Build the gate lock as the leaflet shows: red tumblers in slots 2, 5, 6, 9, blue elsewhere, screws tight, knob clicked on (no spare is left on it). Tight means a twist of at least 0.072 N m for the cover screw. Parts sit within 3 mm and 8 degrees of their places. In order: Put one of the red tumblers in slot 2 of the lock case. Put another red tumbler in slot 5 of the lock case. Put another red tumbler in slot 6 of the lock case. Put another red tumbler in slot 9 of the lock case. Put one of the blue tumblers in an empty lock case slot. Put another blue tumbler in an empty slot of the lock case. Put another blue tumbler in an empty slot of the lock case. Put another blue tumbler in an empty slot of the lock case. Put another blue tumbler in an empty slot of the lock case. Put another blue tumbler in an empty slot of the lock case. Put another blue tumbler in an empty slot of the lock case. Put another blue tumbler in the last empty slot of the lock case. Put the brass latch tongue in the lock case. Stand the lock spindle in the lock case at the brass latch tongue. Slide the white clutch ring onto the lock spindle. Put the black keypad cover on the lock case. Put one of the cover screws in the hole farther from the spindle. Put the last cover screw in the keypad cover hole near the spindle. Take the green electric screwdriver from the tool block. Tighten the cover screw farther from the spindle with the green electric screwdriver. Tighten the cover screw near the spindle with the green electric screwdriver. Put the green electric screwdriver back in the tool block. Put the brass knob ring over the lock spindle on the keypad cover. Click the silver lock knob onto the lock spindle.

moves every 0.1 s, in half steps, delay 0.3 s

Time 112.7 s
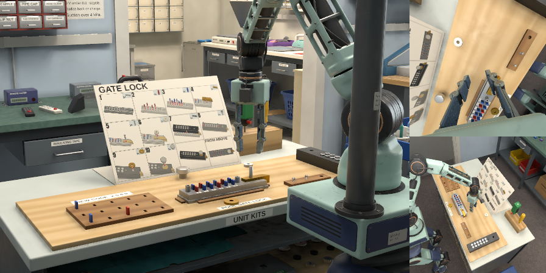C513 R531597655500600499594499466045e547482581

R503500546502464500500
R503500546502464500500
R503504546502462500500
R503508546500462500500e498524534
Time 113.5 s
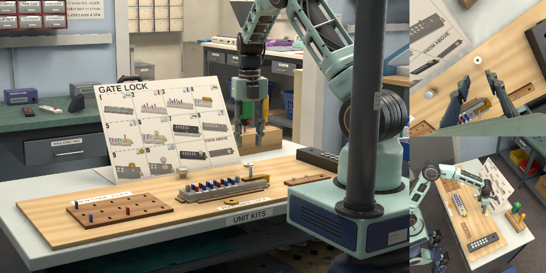C513 R532598675500600499598500522045e547490596

R500544516502486500500
R500532506
R500520500
R500512500
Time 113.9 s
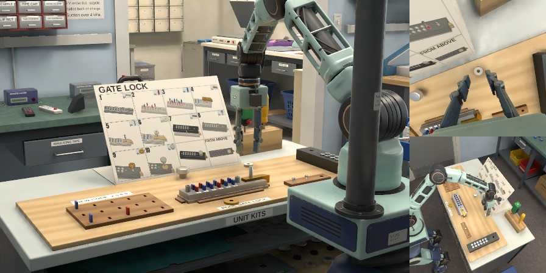C513 R532606682500600500591500542045e547496604

R500506500
hold
hold
hold
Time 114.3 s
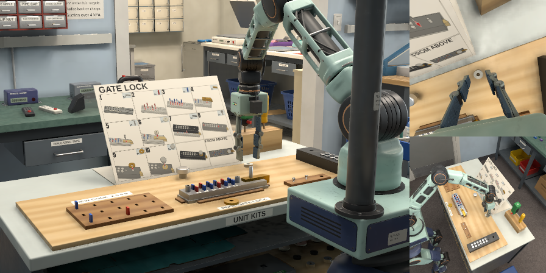C513 R532610682500600500590500543045e546498606

hold
R502514499
R502526499499500498500
R502526499
R500514500
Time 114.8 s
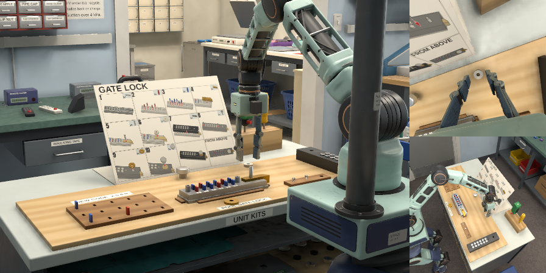C513 R532610682500600500590500543045e546498606

R500506500
hold
hold
R500500500500500500460
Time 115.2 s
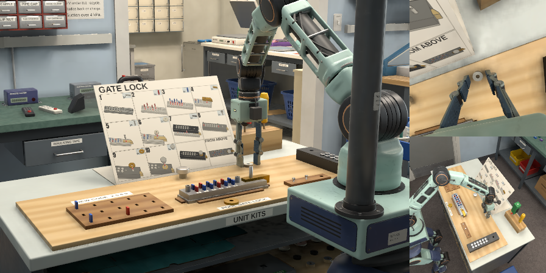C513 R533615682501600500590500543045e545500608

R500500500500500500460
R500500500500500500460
R500500500500500500466
hold
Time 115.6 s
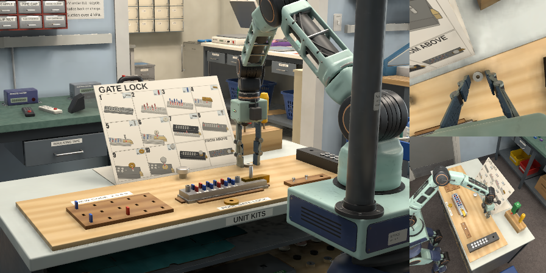C513 R533615682501600500590500543040e545501608

hold
hold
hold
R500484500
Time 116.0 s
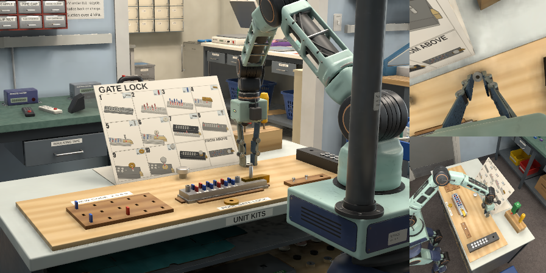C513 R533615682501600500590500543025e545501608

R500468500
R501448496
R500434490
R498424468
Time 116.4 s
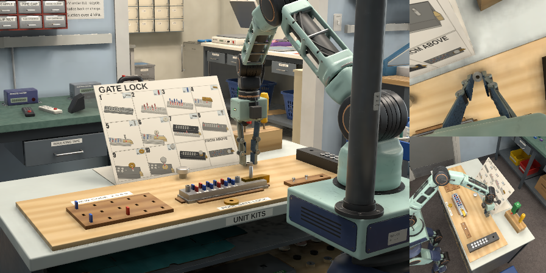C513 R533613682501600500590500543025e546500607

R496426443
R496448419
R496472402
R493490395
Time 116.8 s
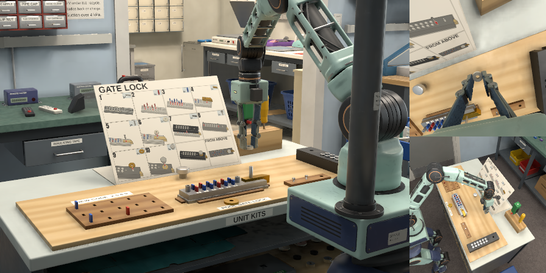C513 R532598677500600500590500543025e548493601

R494496393
R494500393
R495500398
R496508408
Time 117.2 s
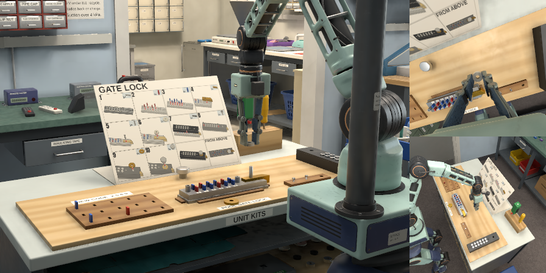C513 R531593656500600500590500543025e553481585

R496516425
R499524456
R498526483
R499520496
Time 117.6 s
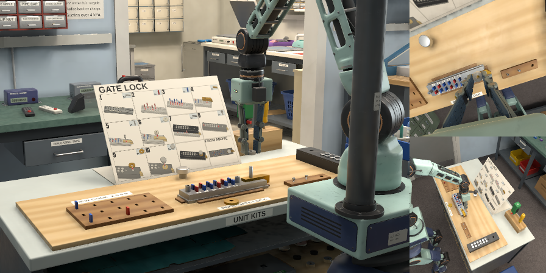C513 R530594635500600500590500543025e561473572

R500512498
hold
hold
hold
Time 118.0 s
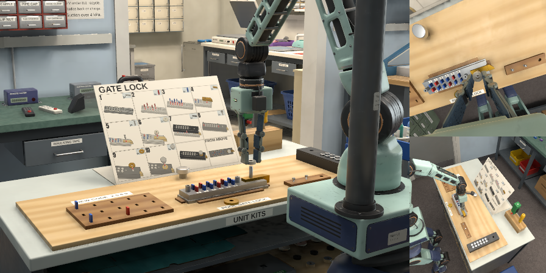C513 R530599631500600499591500542025e560473571

R500500500
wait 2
R500502500
hold
R502506500
R502510500
R500512500
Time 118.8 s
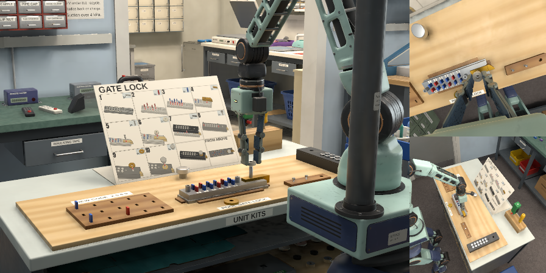C513 R530599631500600499590500543025e560473571

R500512500
R500512500
R500510500
R500510500
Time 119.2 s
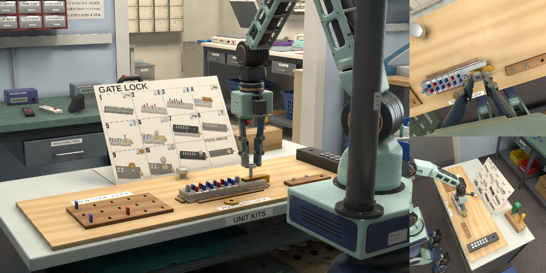C513 R530601631500600499590500543025e559474572

R500510500e487504501
R500512500
R500512500
R500512500
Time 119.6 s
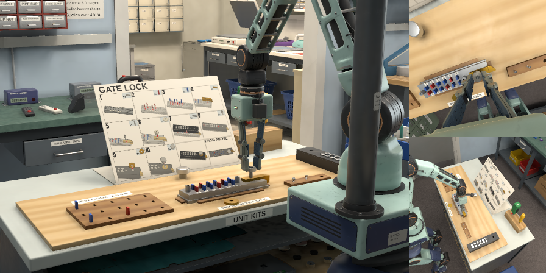C513 R530604631500600499591500543025e558474573

R500512500
R500512500
R500510500
R500508500
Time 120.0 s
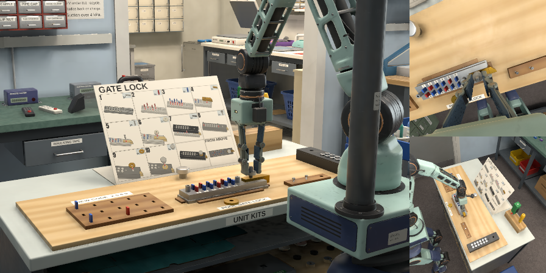C513 R530606631500600499590500543025e556475573

hold
hold
R500502498500500500513
hold
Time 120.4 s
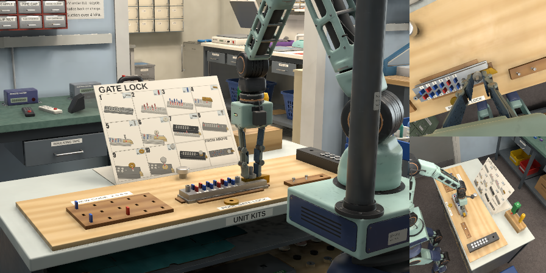C513 R530608631500600499590500543025e555476575

hold
hold
hold
hold
R500482502
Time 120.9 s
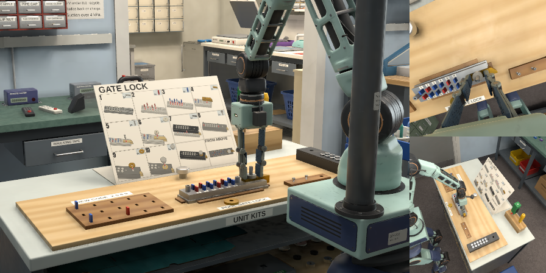C513 R530608631500600500590500543038e555476575

R500466502
R500460500
R504462501
R517466515
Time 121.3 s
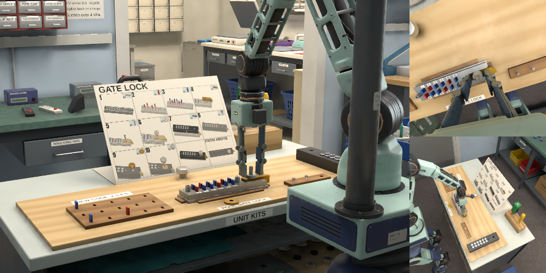C513 R530606631500600500590500543038e555476574

R536472530500498500500
R557484543
R573496553500498500539
R580500559500496500500
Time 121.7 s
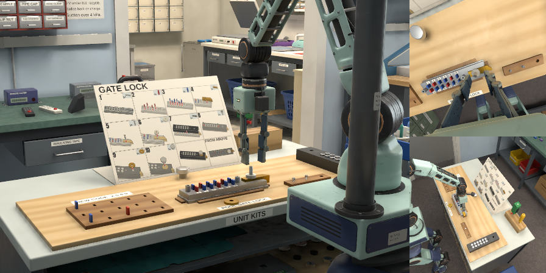C513 R533598633500600500590500543038e560473571

R580500559
R582502560500498500500
R581502562502498500500
R582500560500496498500
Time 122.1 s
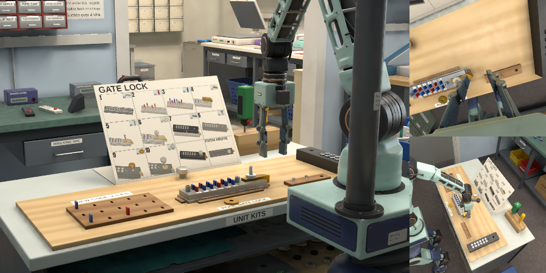C513 R549597644500600499589501545058e563474576

R582500560500496498500
R580502559e507520547
R580502559502498500500e509522548
R580500559
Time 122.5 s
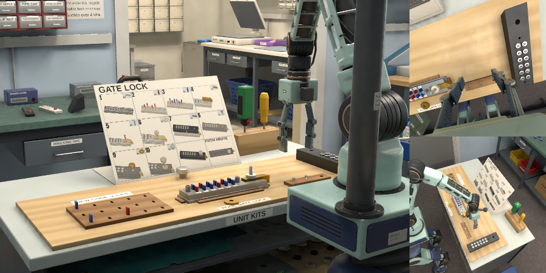C513 R567597657500600499588501547077e565476585

R580502557502498499500
R568512550500496498500
R552520540
R530524522
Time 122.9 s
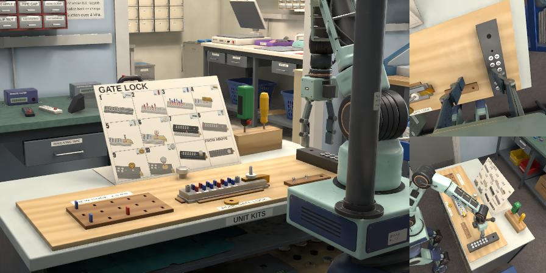C513 R584597670499600499588501548077e568481596

R513524507
R502518500
R500512502502500500500
hold
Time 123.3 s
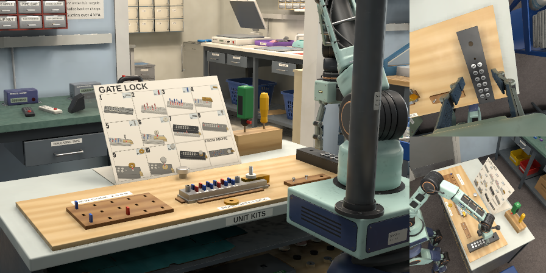C513 R594601677500600499587501550077e572487605

hold
hold
hold
hold
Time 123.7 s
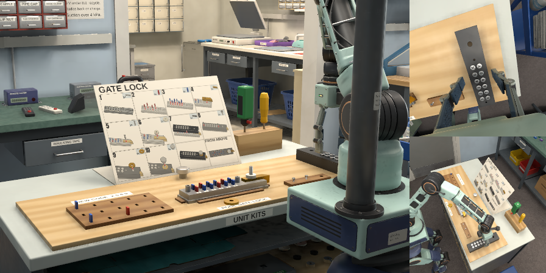C513 R594603678500600500587500550077e572488607

R502516499
R502532499
R502538500
R502534500
R502526499
R500516498
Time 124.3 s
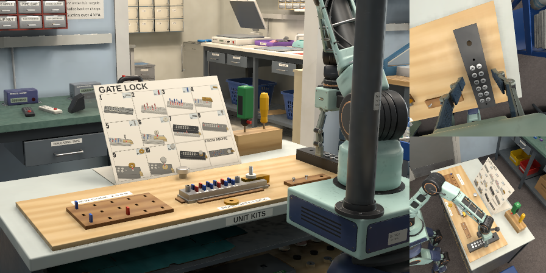C513 R594607677500600500587500550077e572489608

R500506500
hold
R500500500500500500460
R500500500500500500460
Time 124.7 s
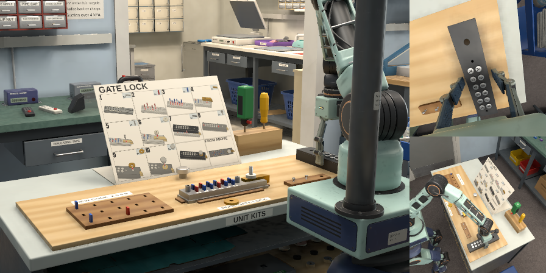C513 R595612677500600500587500550077e572491610

R500500500500500500460
R500500500500500500460
R500500500500500500460
R500500500500500500490
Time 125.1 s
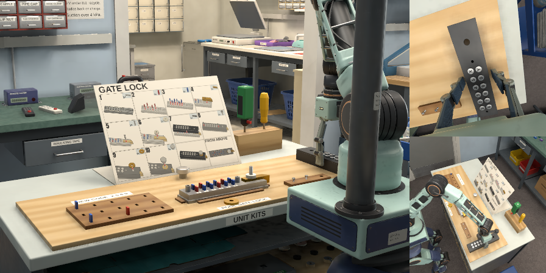C513 R595613677500600500587500550070e572491611

R500500500500500500490
R500500500500500500490
hold
hold
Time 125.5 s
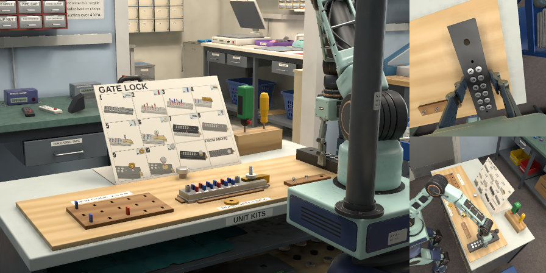C513 R595613678500600500587500550058e572491611

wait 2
R500480500
R498458500
R494434499500504500500
R487424493500510500500
R470430480500520500500
R449444465500532500500
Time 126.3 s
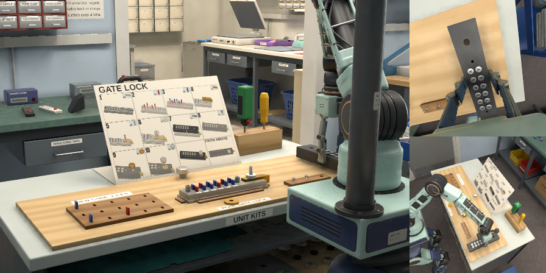C513 R594609677500600500587500550058e572490609

R435466455500536500500e466474448
R430484451500536500500e465480452
R428494451498538500500e472482454
R430496451498536500500
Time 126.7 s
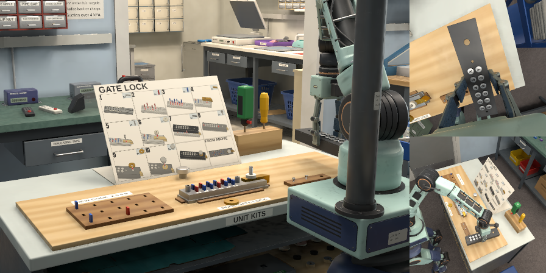C513 R588595673500600500593500536058e570483599

R428496449498536500500
R428496449500536500500
R428496451500536500500
R428496451500536500500
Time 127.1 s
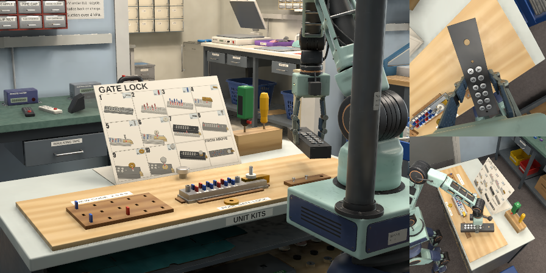C513 R572594662500600500600500508058e563478588

R428496451500538502500
R428496449498538501500
R430496450498536501500
R428496449500536500500
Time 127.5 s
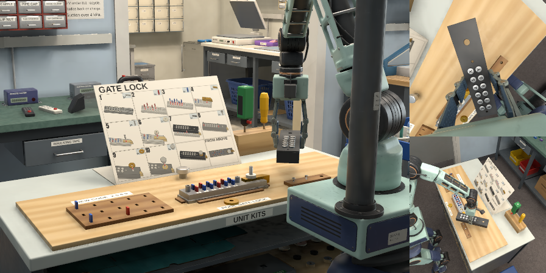C513 R557594652500600500598500480058e560475578

R428496449500536500500
R428496449500536502500
R430496451498536501500e479502470
R428496449498538501500e475504469
